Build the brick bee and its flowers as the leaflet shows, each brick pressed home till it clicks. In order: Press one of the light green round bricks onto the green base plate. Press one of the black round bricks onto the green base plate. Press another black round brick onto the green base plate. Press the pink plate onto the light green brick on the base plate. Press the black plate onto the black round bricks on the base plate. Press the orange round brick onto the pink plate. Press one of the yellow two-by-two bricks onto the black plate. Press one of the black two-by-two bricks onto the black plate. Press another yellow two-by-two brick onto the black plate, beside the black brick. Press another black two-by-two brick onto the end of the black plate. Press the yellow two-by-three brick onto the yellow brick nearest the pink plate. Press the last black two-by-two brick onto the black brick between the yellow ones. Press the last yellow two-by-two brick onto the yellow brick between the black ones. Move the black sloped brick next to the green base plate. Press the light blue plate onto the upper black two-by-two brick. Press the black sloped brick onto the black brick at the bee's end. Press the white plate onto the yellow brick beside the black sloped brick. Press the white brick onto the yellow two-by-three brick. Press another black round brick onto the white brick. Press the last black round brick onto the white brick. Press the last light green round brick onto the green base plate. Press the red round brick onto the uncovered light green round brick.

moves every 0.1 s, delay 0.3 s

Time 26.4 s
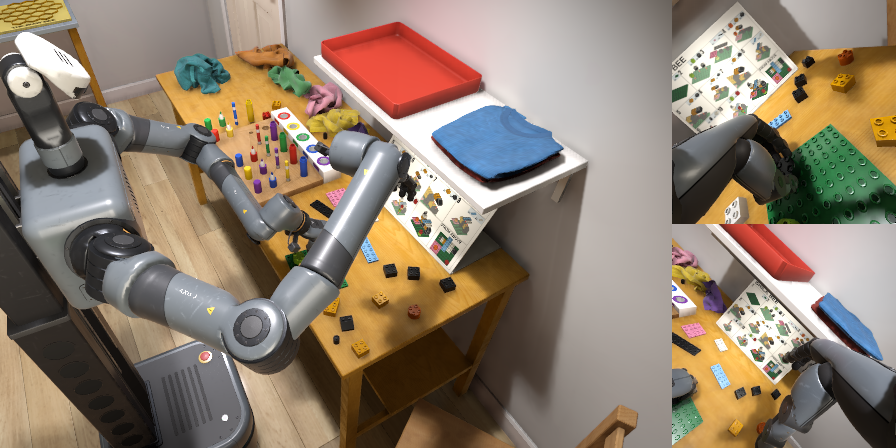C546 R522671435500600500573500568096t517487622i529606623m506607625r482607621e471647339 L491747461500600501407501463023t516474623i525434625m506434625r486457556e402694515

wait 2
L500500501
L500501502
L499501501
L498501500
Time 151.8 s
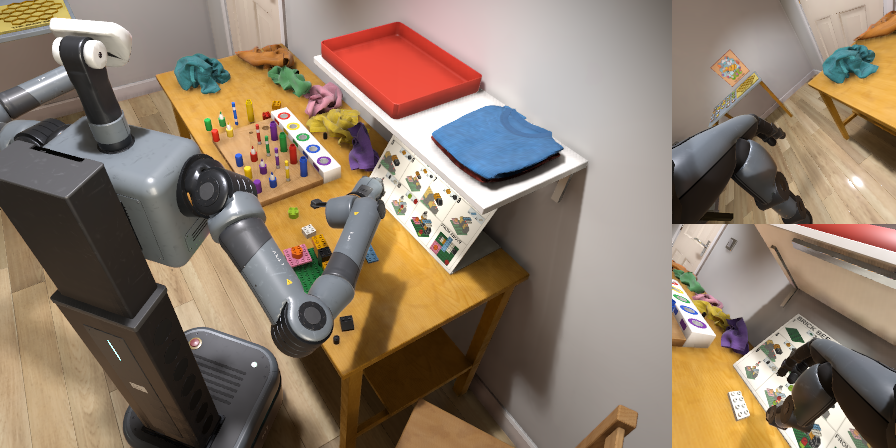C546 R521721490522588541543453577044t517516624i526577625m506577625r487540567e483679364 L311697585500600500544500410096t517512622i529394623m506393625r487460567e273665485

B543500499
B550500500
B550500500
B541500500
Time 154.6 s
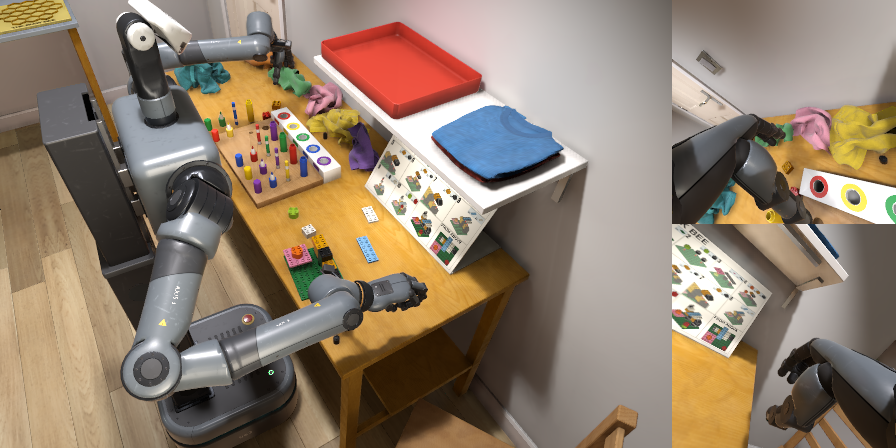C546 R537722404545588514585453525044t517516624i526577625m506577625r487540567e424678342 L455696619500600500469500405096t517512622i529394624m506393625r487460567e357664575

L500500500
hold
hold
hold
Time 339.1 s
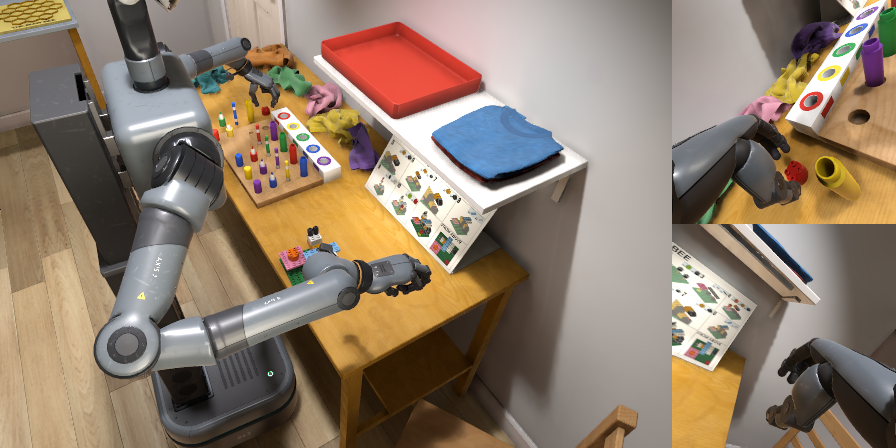C546 R536702402545588513585453523044t517516624i526577625m506577625r487540567e420659341 L430743647501600501400501495043t517483624i526423625m506424624r487460567e372673570

hold
L500506500
L500511500500501500500
L500513499
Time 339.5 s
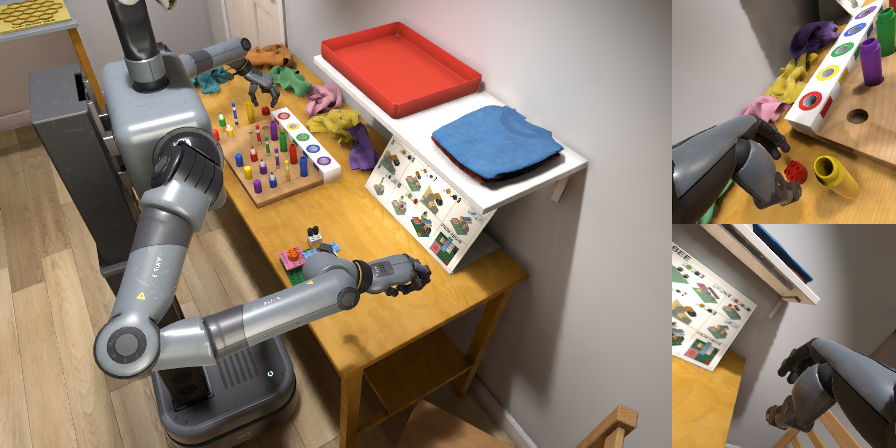C546 R536702402545588513585453523044t517516624i526577625m506577625r487540567e420659341 L430743647500600501400500495044t517484624i526423625m506423625r487460567e372672570

L500511500
L500508500
hold
hold
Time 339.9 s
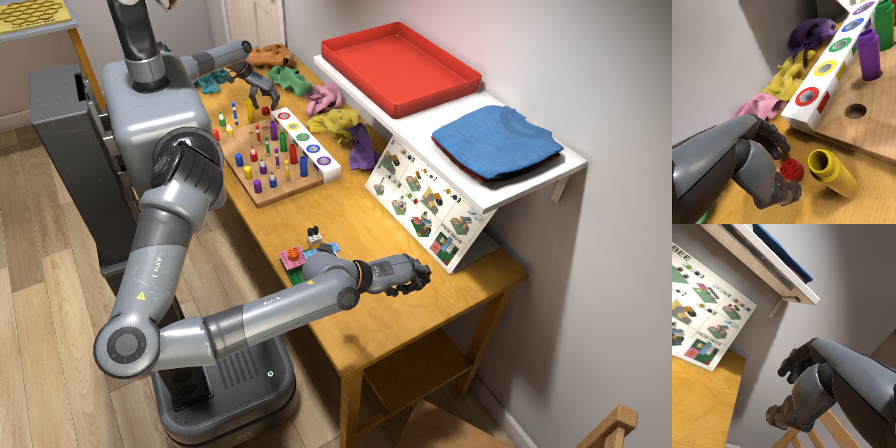C546 R536702402545588513585453523044t517516624i526577625m506577625r487540567e420659341 L430748647500600501400500496044t517484624i526423625m506423625r487460567e375674570

L499500500
hold
hold
hold
Lt500494500i499505500m500506500
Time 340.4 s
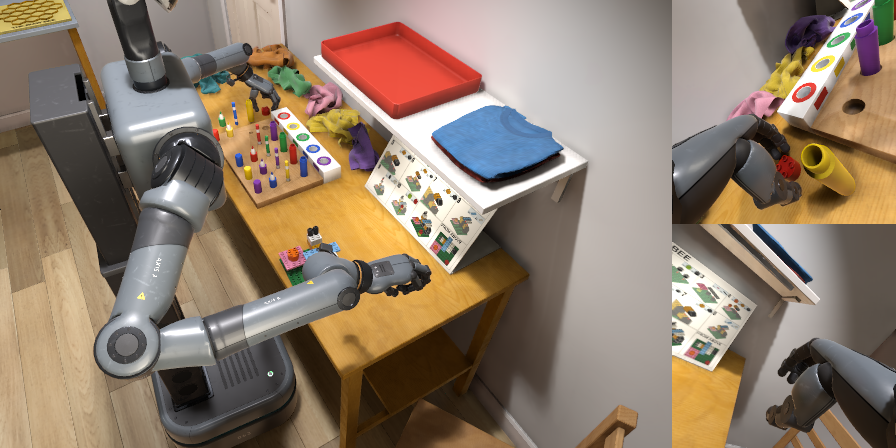C546 R536702402545588513585453523044t517516624i526577625m506577625r487540567e420659341 L430749647500600501400500496044t517484624i526423625m506423625r487460567e376674570

L500501500t500488500i499511500m500511500
L500500500t500487500i499512500m500512500
Lt500497499i500501499m500502499
Lt501488497i500504499m500505498r500499498
Lt502477493i499509497m500510496r500500497
Lt503472490i499514496m500514494
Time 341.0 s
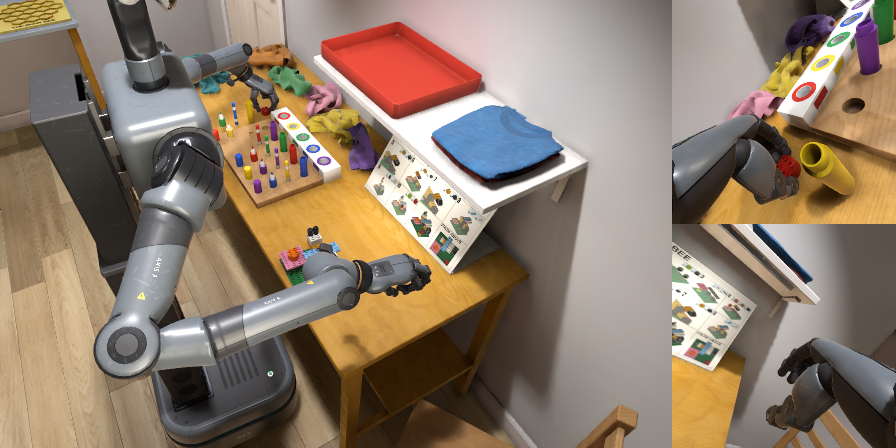C546 R536702402545588513585453523044t517516624i526577625m506577625r487540567e420659341 L430749647500600501400500496027t517475624i525432625m506432625r487460567e376674570

L500498500t503474491i499514496r500500497
L502488498t503474491i499515496m500515494r500500497
L505477494500501499500r500500497
L512469484500504499500m500514495r500500497
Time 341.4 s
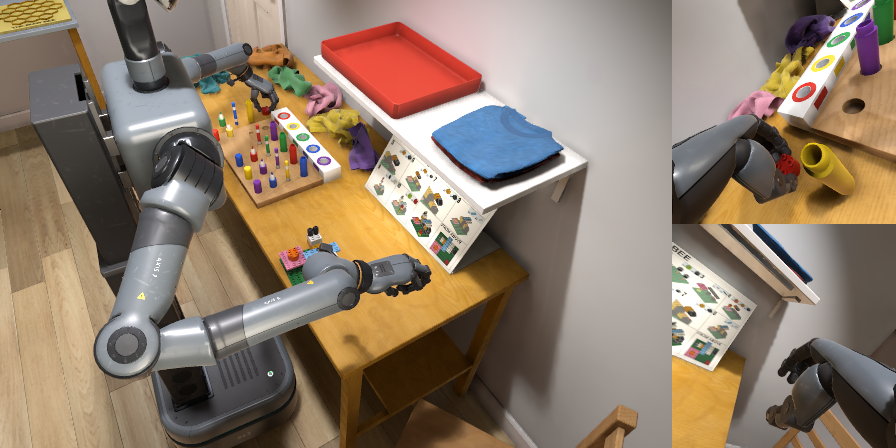C546 R536702402545588513585453523044t517516624i526577625m506577625r487540567e420659341 L430749647500600501400500496023t517472623i525432624m506432624r487460564e376674570

L519465475500506500500t503473490r500500497e475490498
L524467467499508500500
L525472461499508500500r500499498
L525475458500509500500
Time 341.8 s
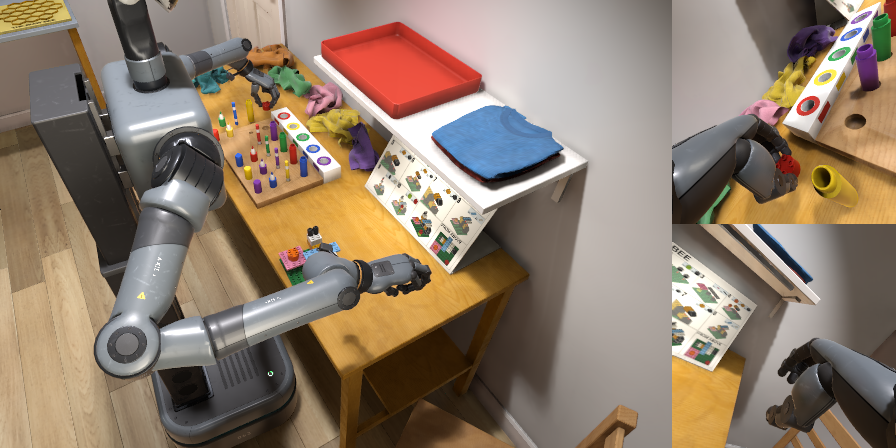C546 R536702402545588513585453523044t517516624i526577625m506577625r487540567e420659341 L434738643501600502400501499023t517472623i525432624m506433624r487460560e367671569

L524478456500509500500
L524480454499509500500r500499499
L523482454499510500500
L522484453499510500500
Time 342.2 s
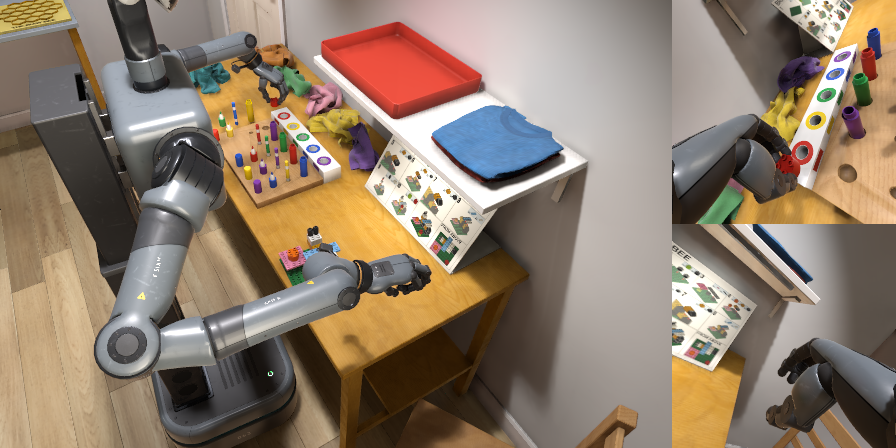C546 R536702402545588513585453523044t517516624i526577625m506577625r487540567e420659341 L445726626500600502401500512023t517472623i525432624m506433624r487459558e359669567

L521485451499510500500
L520486451499511499500
L519487450499511499500t503474491r500499499e500497502
L518488450500511500500
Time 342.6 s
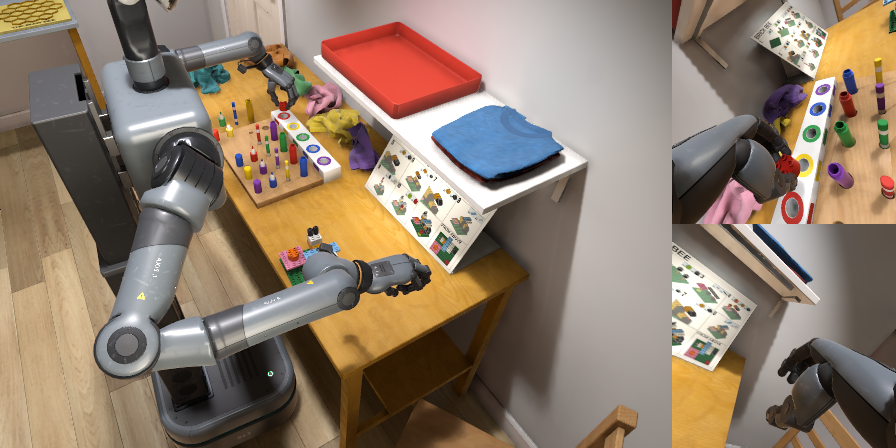C546 R536702402545588513585453523044t517516624i526577625m506577625r487540567e420659341 L454720608500600501403500525023t517472623i525432624m506433624r487458557e357668566

L517489449500511500500
L517490449499511500500
L516491448499511500500
L515492447499511500500
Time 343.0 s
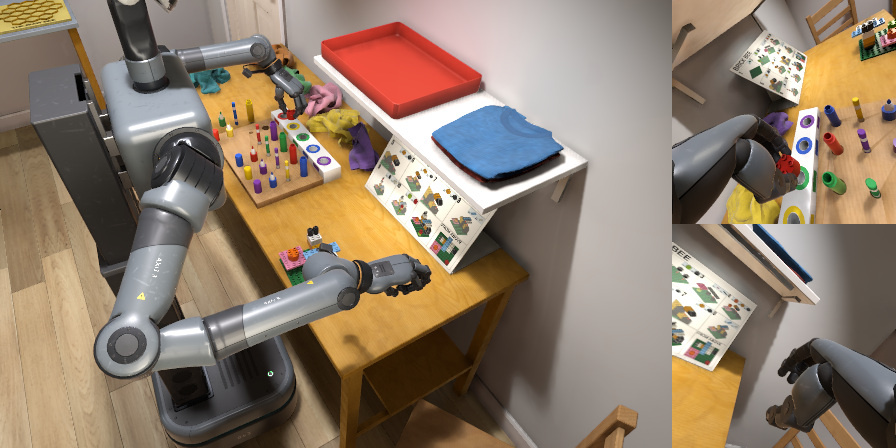C546 R536702402545588513585453523044t517516624i526577625m506577625r487540567e420659341 L462714586500600501408500540023t517472623i525432624m506433624r486457556e357667567

L514492448500511500500
L513493447500512499500
L512494447499512499500
L512495447499512500500t503475491i499514496m500513495
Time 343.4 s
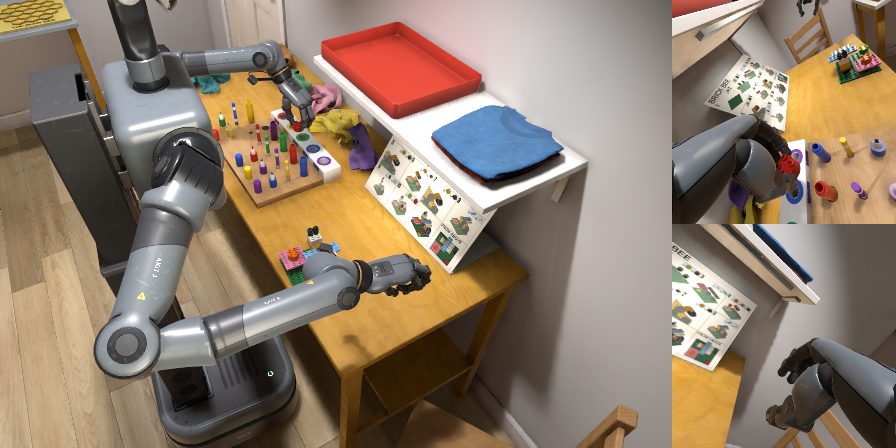C546 R536702402545588513585453523044t517516624i526577625m506577625r487540567e420659341 L469710563500600501416500555023t517472623i525432624m506433624r486457556e362668569

L511495446499512500500
L510496446500511500500
L509497445500511500500
L509498446499511500500
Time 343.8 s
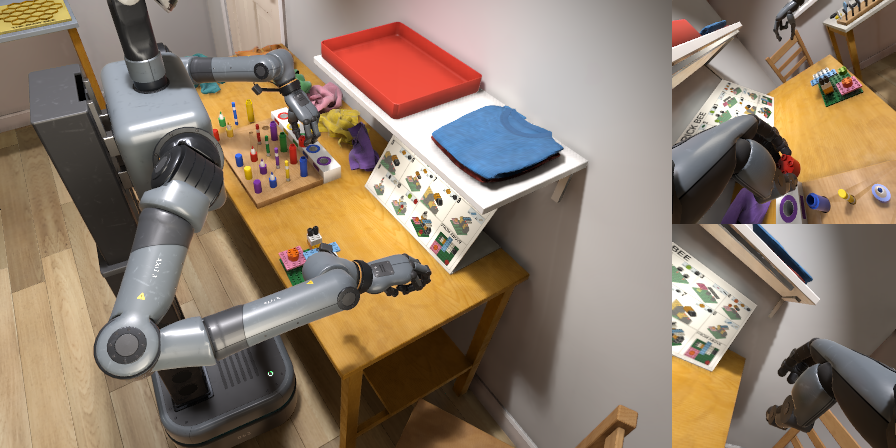C546 R536702402545588513585453523044t517516624i526577625m506577625r487540567e420659341 L475707537500600501429500570023t517472623i525432624m506433624r486457556e374672571

L508499446499512499500
L507501446500511499500e536518487
L505502445500511500500
L504504445499511500500
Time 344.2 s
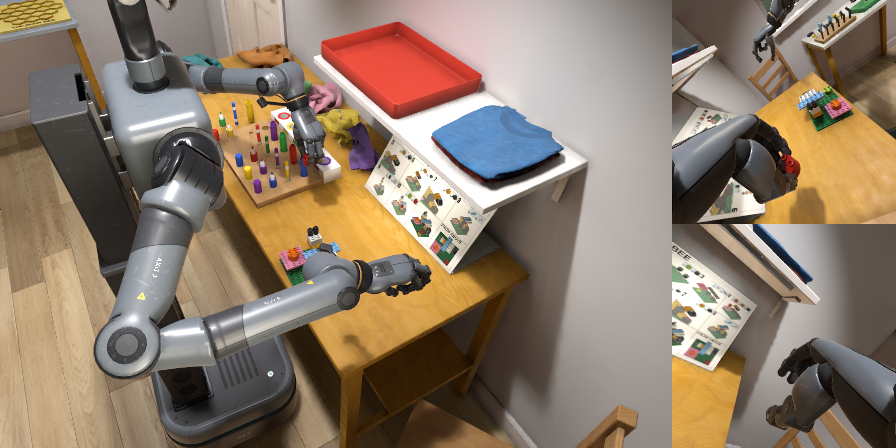C546 R536702402545588513585453523044t517516624i526577625m506577625r487540567e420659341 L479706516500600500440500580023t517472623i525432624m506433624r486457556e386676570

L503505445499511500500
L502507446499510500500
L501508446499510499500
L500511446500510499500
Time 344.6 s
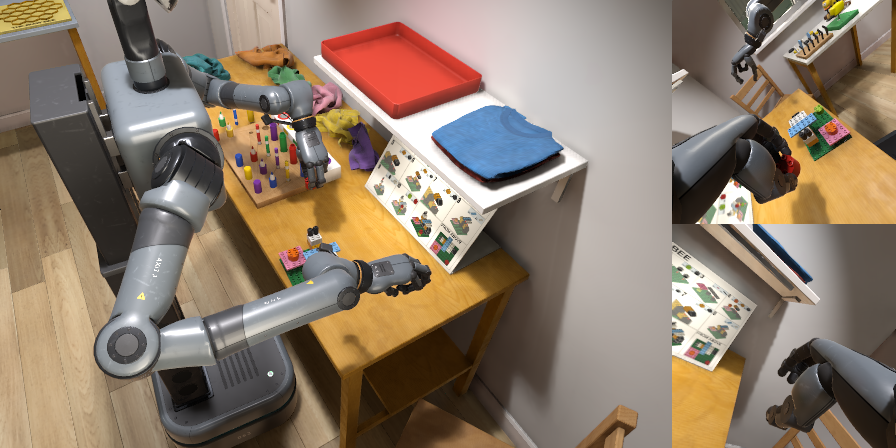C546 R536702402545588513585453523044t517516624i526577625m506577625r487540567e420659341 L481708492500600501455500589023t517472623i525432624m506433624r486457556e402683564

L499514447500510500500
L497517448499510500500e523510468
L496520450499509500500
L494525453499509499500
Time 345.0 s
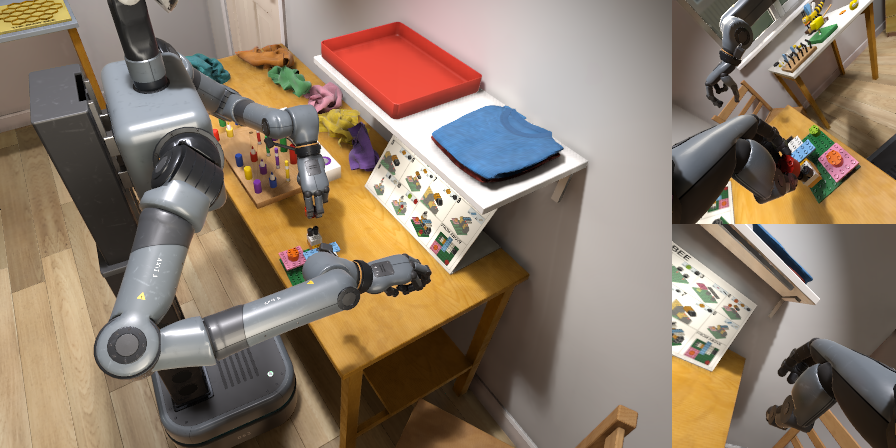C546 R536702402545588513585453523044t517516624i526577625m506577625r487540567e420659341 L482712466500600501471499596023t517472623i525432624m506433624r486457556e421688550

L493531457499509499500
L493536465499507500500
L493538473500506500500
L495534484500505500500
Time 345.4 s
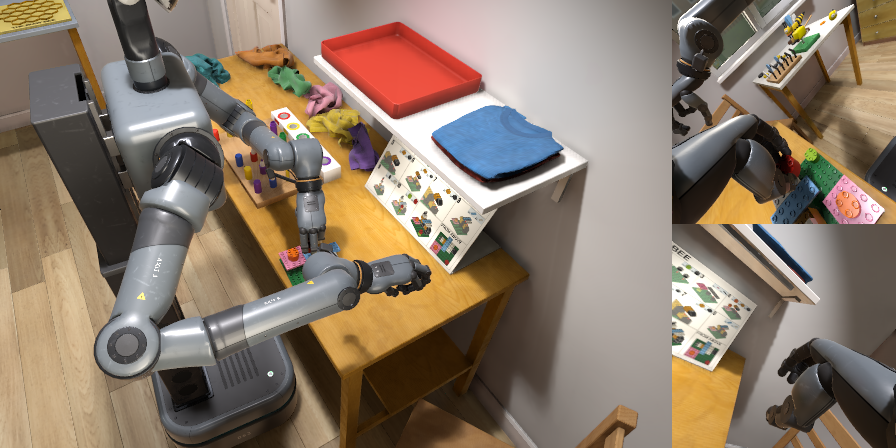C546 R536702402545588513585453523044t517516624i526577625m506577625r487540567e420659341 L480722444500600500485500599023t517472623i525432624m506433624r486457556e428692537

L497527493499504500500
L498515498
L499505500
L500501501
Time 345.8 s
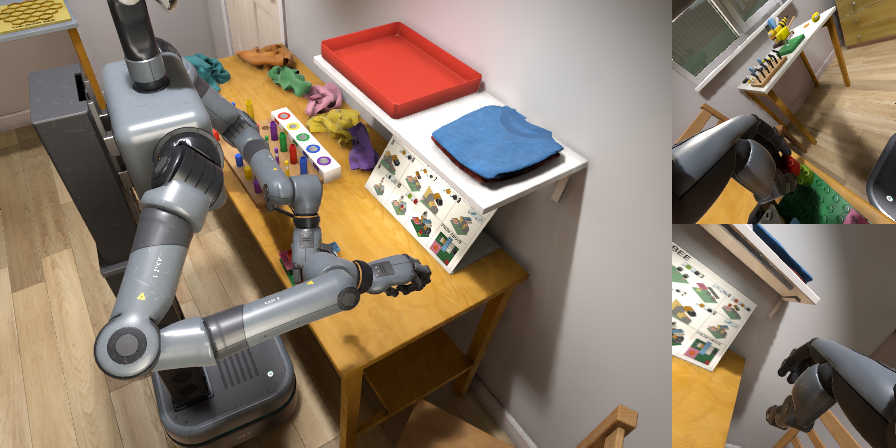C546 R536702402545588513585453523044t517516624i526577625m506577625r487540567e420659341 L478736434500600501493499600023t517472623i525432624m506433624r486457556e429693531

hold
hold
hold
L501502501500502500500
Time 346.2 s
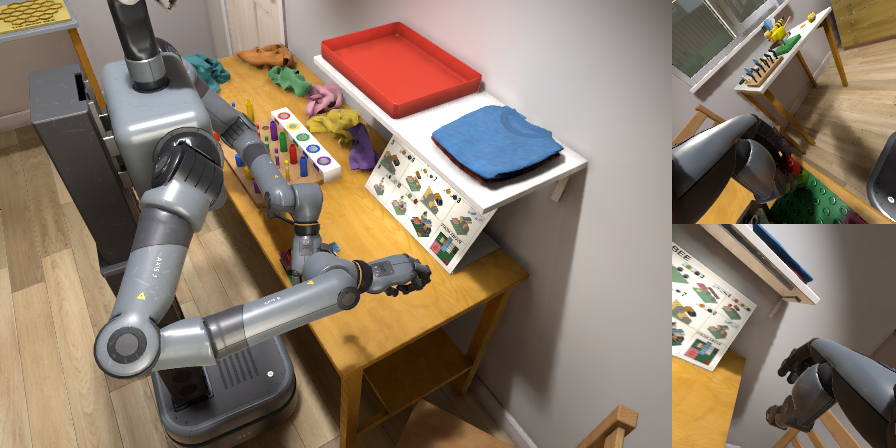C546 R536702402545588513585453523044t517516624i526577625m506577625r487540567e420659341 L477740434500600500495500600023t517472623i525432624m506433624r486457556e428694531

L502505502500504500500
L502506501
L501506500
L500505500
hold
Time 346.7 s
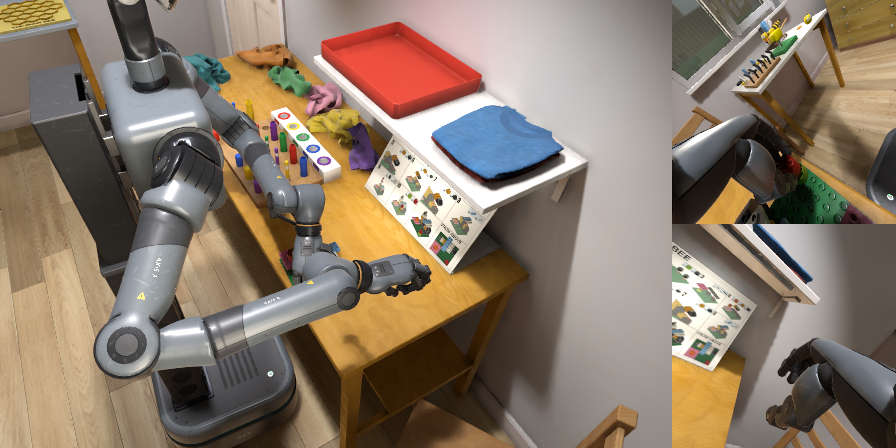C546 R536702402545588513585453523044t517516624i526577625m506577625r487540567e420659341 L478742434500600500498500600023t517472623i525432624m506433624r486457556e429693531

hold
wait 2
L500502500500500499500
L500503500
L500508500
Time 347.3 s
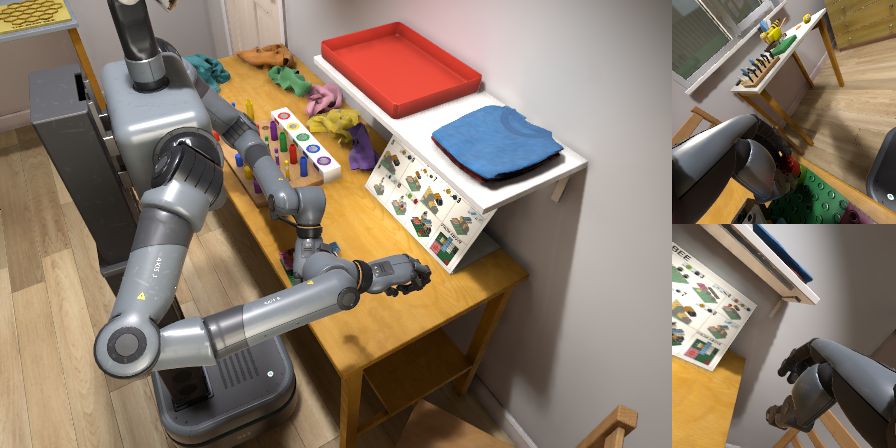C546 R536702402545588513585453523044t517516624i526577625m506577625r487540567e420659341 L478743434500600500498500600023t517472623i525432624m506433624r486457556e429694530

L500514500
L500513500
L500510501t503472490
L500505501
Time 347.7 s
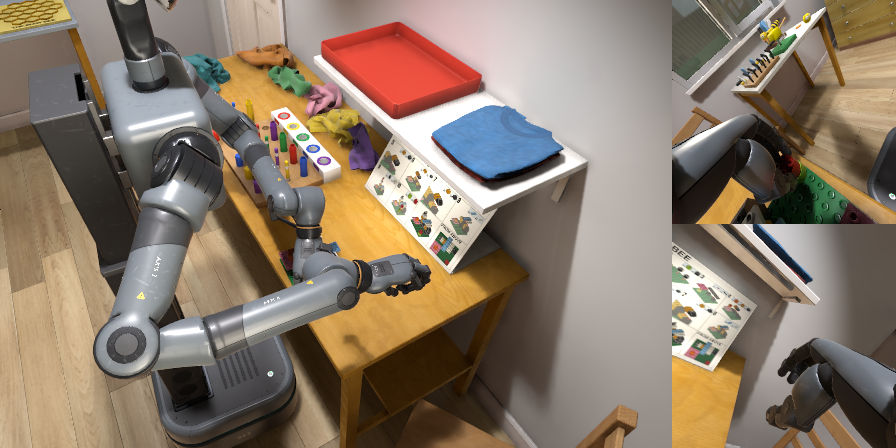C546 R536702402545588513585453523044t517516624i526577625m506577625r487540567e420659341 L478744434501600500498500600023t517473623i525433624m506434624r486457556e429694530

L500501501
L500500501
hold
hold
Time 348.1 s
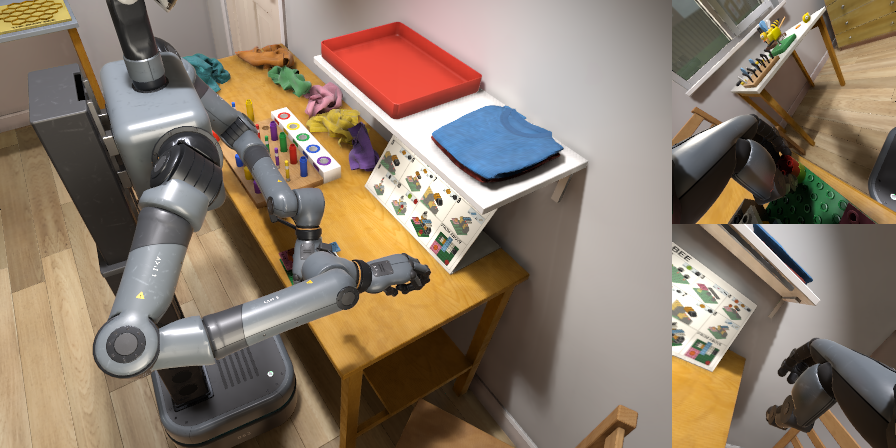C546 R536702402545588513585453523044t517516624i526577625m506577625r487540567e420659341 L478744434501600500498500600023t516473623i525433624m506434623r486457556e429694530

L500500500
hold
L500507500
L500513500
L500514501
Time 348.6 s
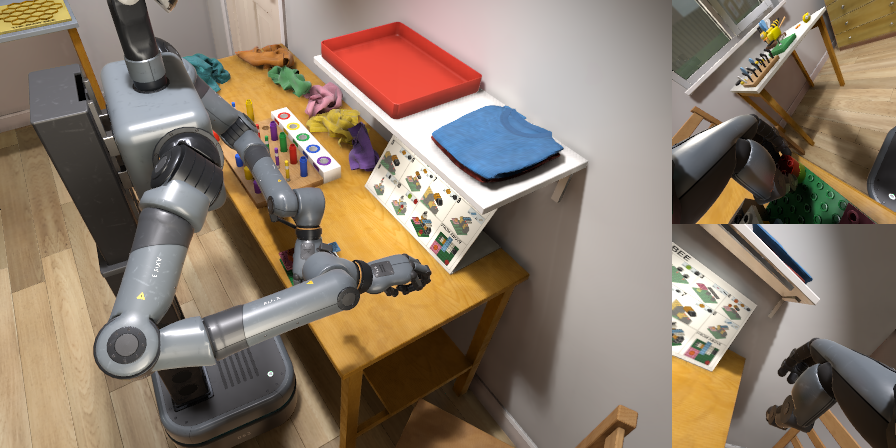C546 R536702402545588513585453523044t517516624i526577625m506577625r487540567e420659341 L478744434501600500498500600023t516473623i525433624m506434624r486457556e429694530

L500512501
L500506501
L500500501
L500499501
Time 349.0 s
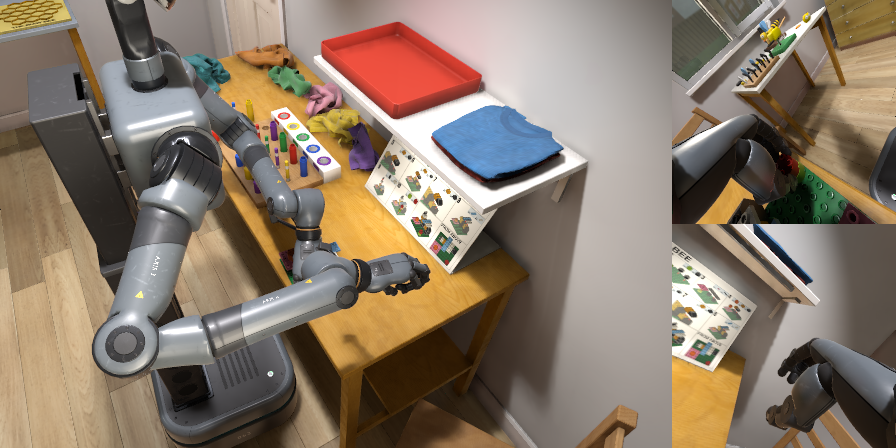C546 R536701402545588513585453523044t517516624i526577625m506577625r487540567e420659341 L478745434502600499498501600023t516473623i525433624m506434623r486457556e429694530

hold
hold
Lt502485496i499507498m500507498
L500499500t501500500i500501500m500501500
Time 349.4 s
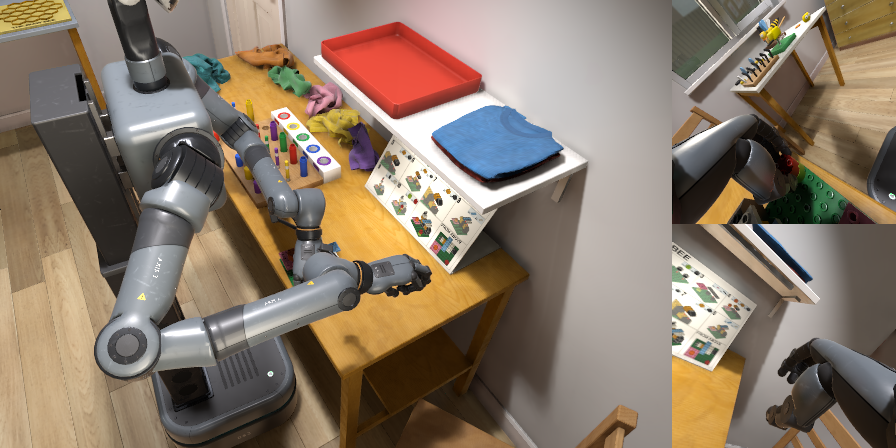C546 R536702402545588513585453523044t517516624i526577625m506577625r487540567e420659341 L478745434501600500498500600023t516473623i525433624m506434624r486457556e429694530

Lt500501500i500499500m500499500
Lt500501500i500498500m500498500
Lt500501500i500498500m500498500
Lt500502500i500497500m500497500
Lt500509500i501492500m500491500r500501504
Lt500513500i501486500m500486500r500503506
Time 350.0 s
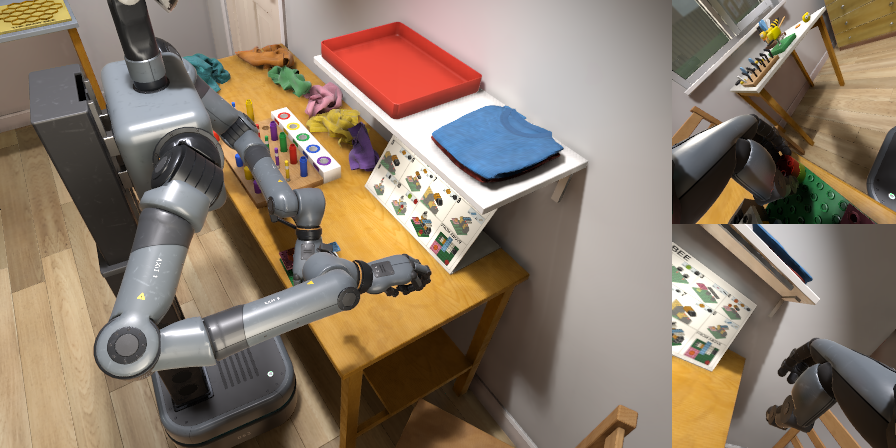C546 R536702402545588513585453523044t517516624i526577625m506577625r487540567e420659341 L478745434501600500498500600028t516476623i526431624m506432624r486457556e429694530

Lt501513500i501487500m500487500r500503507
Li501492500r500501505
Lm500496500r500500504
Lr500500503
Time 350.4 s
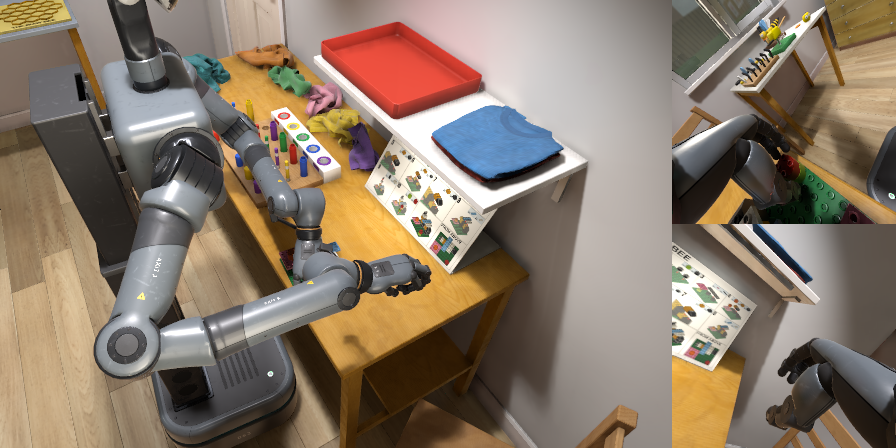C546 R536702402545588513585453523044t517516624i526577625m506577625r487540567e420659341 L478745434501600500498500600048t516485624i527420624m506421624r487459561e429694530

Lr500500502
hold
hold
hold
hold
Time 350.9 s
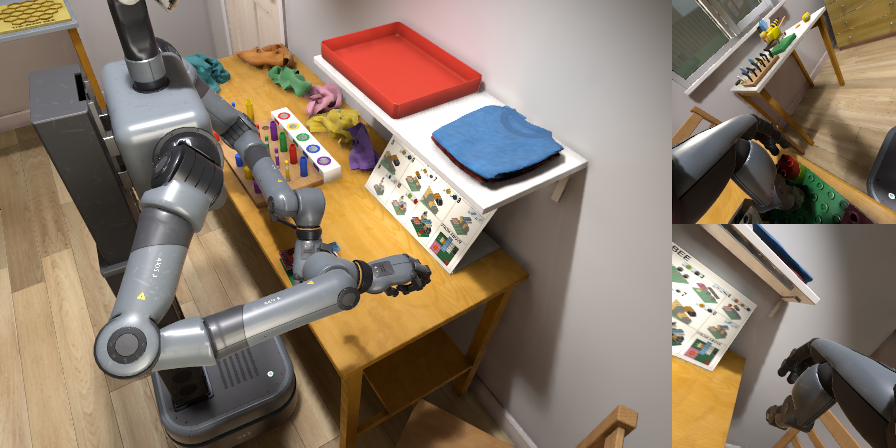C546 R536702402545588513585453523044t517516624i526577625m506577625r487540567e420659341 L478745434501600500498500600060t517491623i527415624m506415624r487460566e429694530

hold
L500497500
L500493500
L500488500
L500483500
L498477504
L495472512
L492468518e496497516
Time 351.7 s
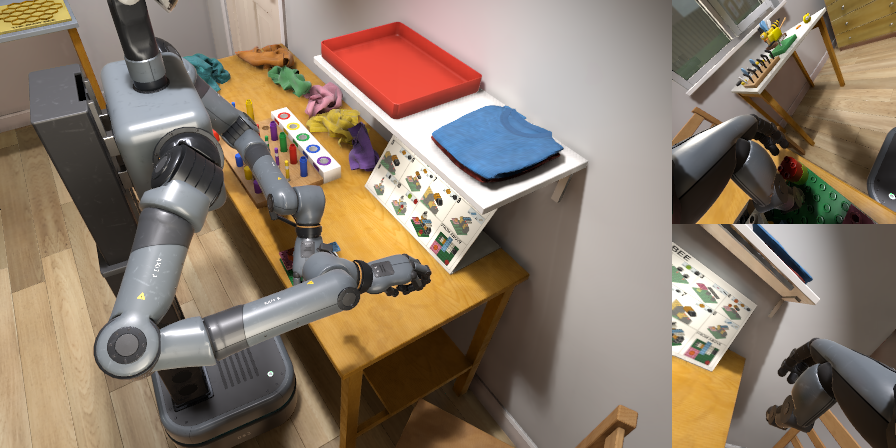C546 R536702402545588513585453523044t517516624i526577625m506577625r487540567e420659341 L478741434501600500498500600060t517491623i527415624m506415624r487460566e430693531

L490467521
L491471520
L493479516
L496488510
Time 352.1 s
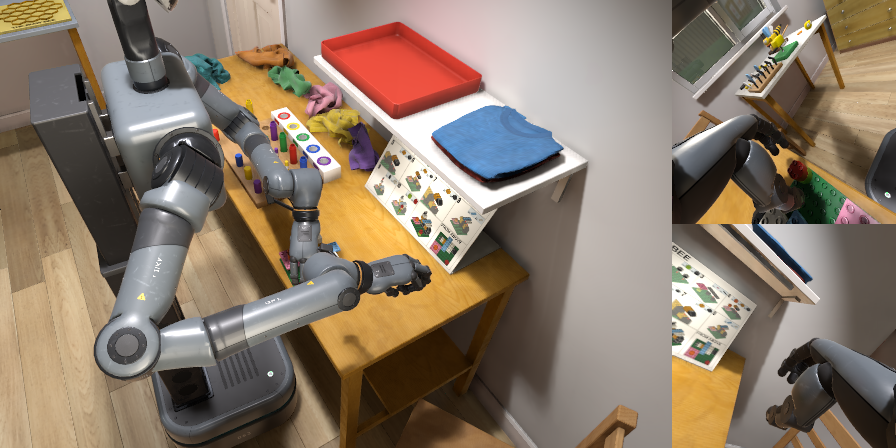C546 R536702402545588513585453523044t517516624i526577625m506577625r487540567e420659341 L476730438501600500498500600060t517491623i527415624m506415624r487460566e429692536

L498494504
hold
L500500500
hold
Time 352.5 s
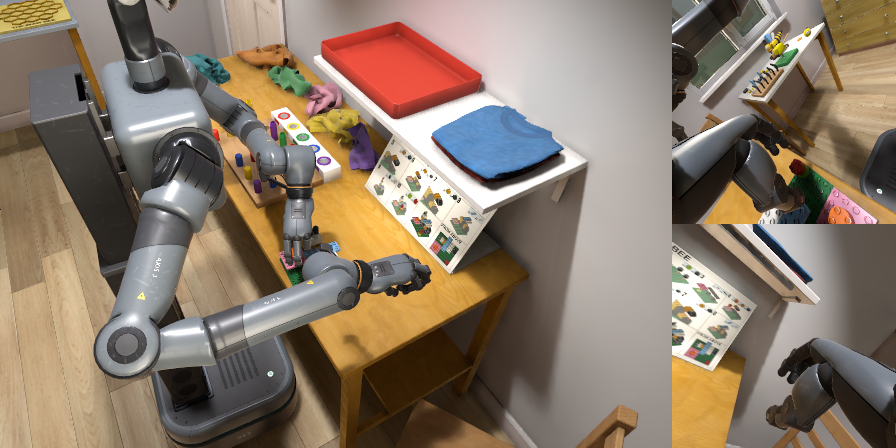C546 R536702402545588513585453523044t517516624i526577625m506577625r487540567e420659341 L473720445501600500498500600060t517491623i527415624m506415624r487460566e427690542

hold
L501496511500498500500
L503492523500496500500
L505490534500493500500
L505490541500491500500
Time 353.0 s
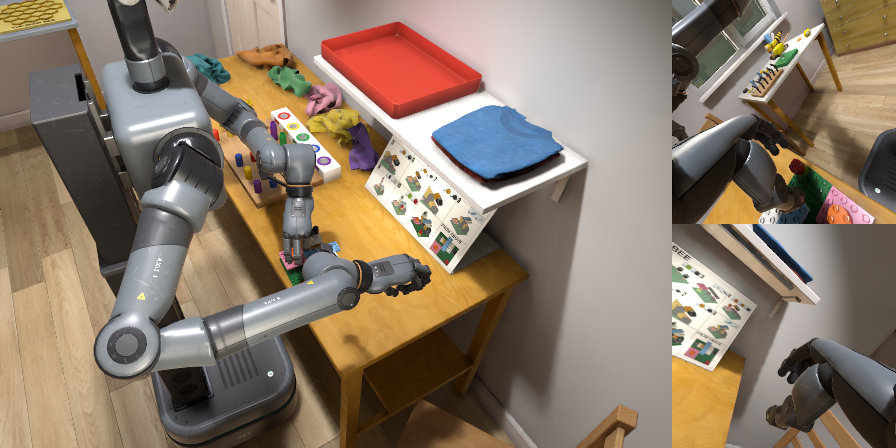C546 R536702402545588513585453523044t517516624i526577625m506577625r487540567e420659341 L473720446501600500498500600060t517491623i527415624m506415624r487460566e427690542

L506491546500489500500
L506491546501488500500
L506491546501488501500
L506492545500488501500e473492519
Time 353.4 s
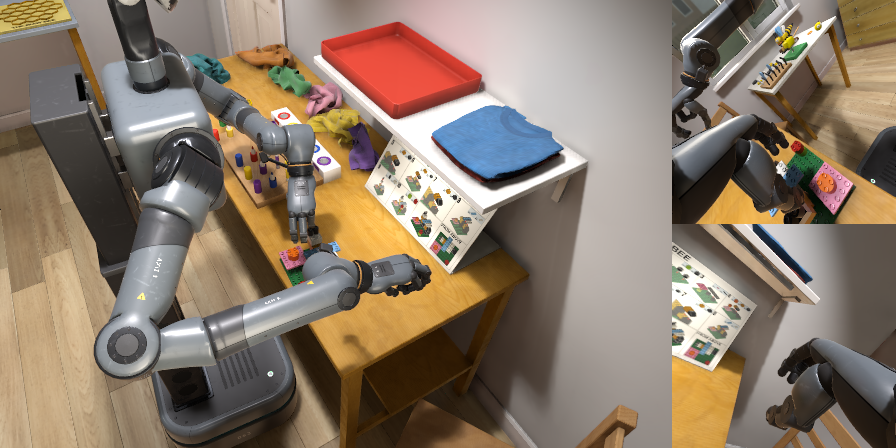C546 R536702402545588513585453523044t517516624i526577625m506577625r487540567e420659341 L475715464501600500484500599060t517491623i527415624m506415624r487460566e418687554

L506493541500489500500
L505495536501492500500
L504496528501494500500
L503498519500496500500
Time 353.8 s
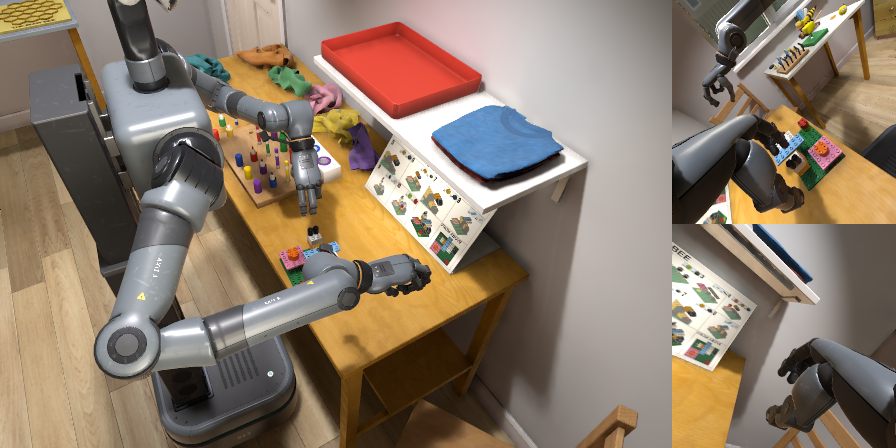C546 R536702402545588513585453523044t517516624i526577625m506577625r487540567e420659341 L478711483501600500467500594060t517491623i527415624m506415624r487460566e406683563

L502499510
hold
L500500501
hold
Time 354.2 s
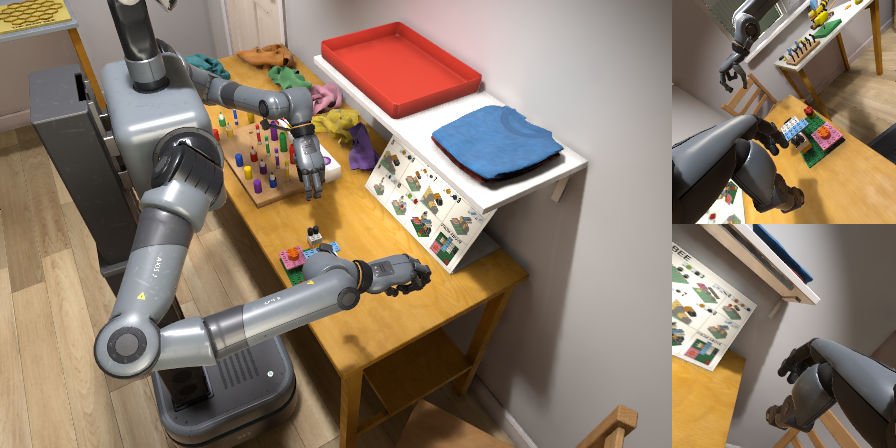C546 R536702402545588513585453523044t517516624i526577625m506577625r487540567e420659341 L479710492501600500461500592060t517491623i527415624m506415624r487460566e402681566

hold
hold
hold
hold
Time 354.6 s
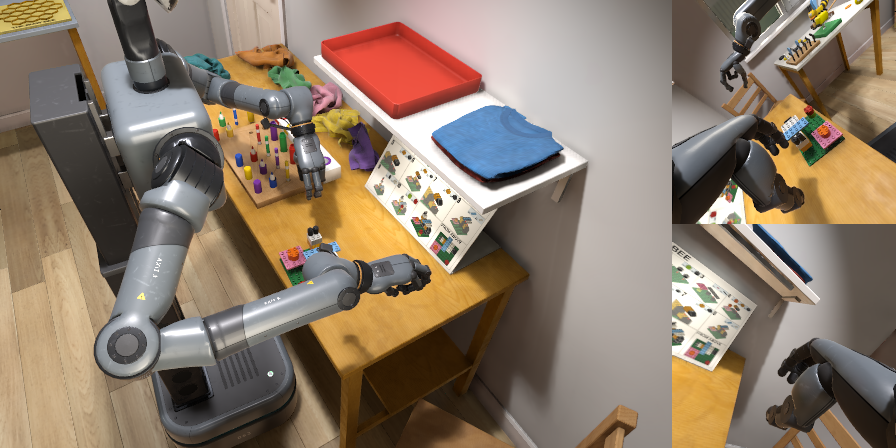C546 R536702402545588513585453523044t517516624i526577625m506577625r487540567e420659341 L479710492501600500461500592060t517491623i527415624m506415624r487460566e401681566

hold
hold
hold
hold
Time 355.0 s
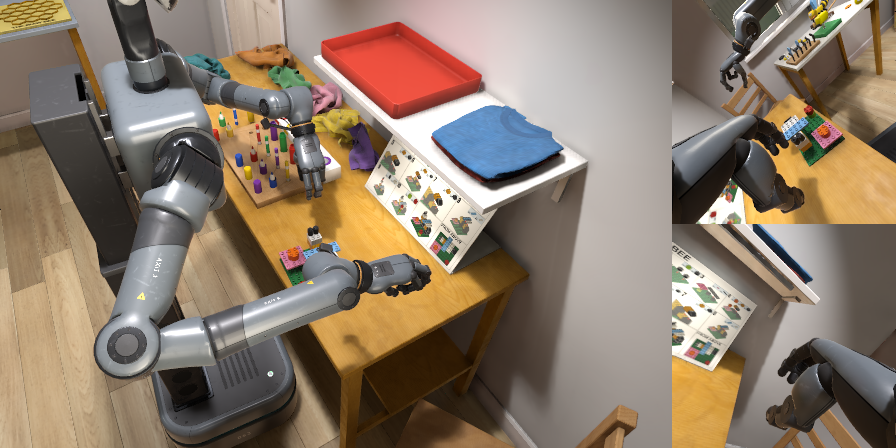C546 R536702402545588513585453523044t517516624i526577625m506577625r487540567e420659341 L479710492501600500461500592060t517491623i527415624m506415624r487460566e401681566

done
